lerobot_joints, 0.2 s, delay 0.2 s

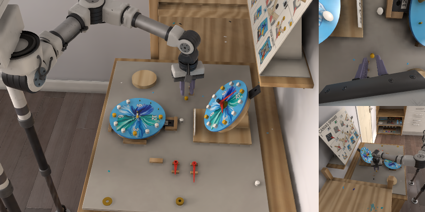R joints -68 95 100 95 86 80 53, 740 201 54, 0 0 -100, -98 -20 0, 24. Torso joints 632. Base. Camera 658 -942 1089, -1 72 -70, 100 1 -1
{"j1.pos": -68.5, "j2.pos": 95.1, "j3.pos": 99.8, "j4.pos": 94.8, "j5.pos": 85.8, "j6.pos": 79.6, "j7.pos": 53.1, "grip.pos": 22, "t1.pos": 632.3, "forward.pos": 0.0, "left.pos": 0.0, "turn_left.pos": 0.0}

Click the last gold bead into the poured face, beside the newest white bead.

{"j1.pos": -68.4, "j2.pos": 93.7, "j3.pos": 101.4, "j4.pos": 94.8, "j5.pos": 87.4, "j6.pos": 78.2, "j7.pos": 52.8, "grip.pos": 22, "t1.pos": 632.3, "forward.pos": 0.0, "left.pos": 0.0, "turn_left.pos": 0.0}
